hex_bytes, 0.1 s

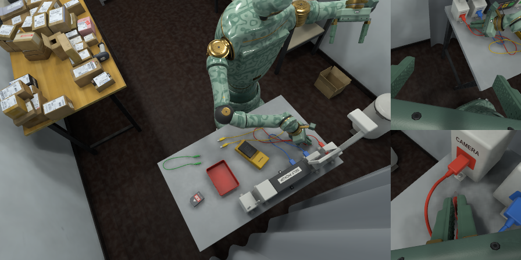R 463 1073 420, 68 69 -24, -16 -18 -97, 6. L 576 741 754, -7 75 -66, -100 -3 6, 110. Base. Camera 1104, -10 90 43, 99 11 0

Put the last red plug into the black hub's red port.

80081F7FC88B802888EDB800800800800800800000800800800
